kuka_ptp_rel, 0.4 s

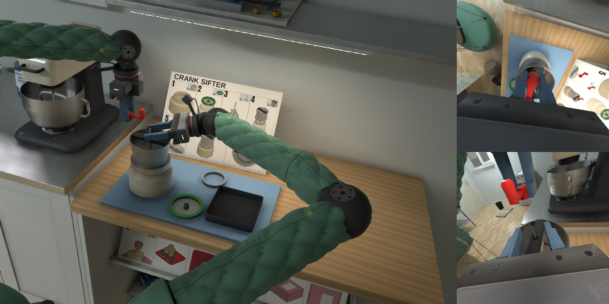R joints 121 59 -120 103 0 53 94, 755 -208 216, -4 97 -26, 100 4 0, 46. L joints 131 9 -113 83 -48 82 -41, 750 -144 271, 0 0 -100, 97 -25 0, 23. Torso joints 491. Camera -309 -424 872, 84 -2 -55, 4 -100 9

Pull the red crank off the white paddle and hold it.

R: PTP_REL {A1 10.02, A2 -3.38, A3 -6.70, A4 1.23, A5 -16.58, A6 -0.93, A7 15.85}
L: PTP_REL {A1 1.49, A2 8.34, A3 -1.68, A4 7.55, A5 -1.87, A6 -0.82, A7 -1.46}
L: GRIP(0.0)
